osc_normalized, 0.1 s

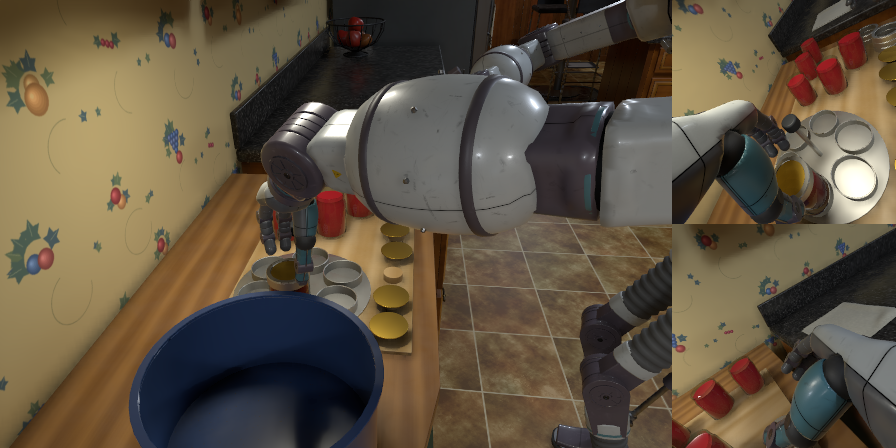R 667 -11 124, 41 70 -58, 86 -51 0, 78, tips 21 9 153, 29 107 154, 6 107 154. L 641 543 135, 6 2 -100, -78 63 -4, 71, tips 22 -12 153, 34 -102 155, 9 -104 155. Base. Camera 312 1083 551, 36 -79 -50, -92 -40 -4

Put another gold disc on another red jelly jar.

[0.000, 0.000, 0.000, 0.000, 0.000, 0.000, -0.30, 0.000, 0.000, 0.000, 0.000, 0.000, 0.000, 0.000, 0.000, 0.000, -0.011, -0.007, 0.087, 0.001, -0.002, -0.028, -0.33, 0.000, 0.000, 0.000, 0.000, 0.000, 0.000, 0.000, 0.000, 0.000, 0.000, 0.000, 0.000]
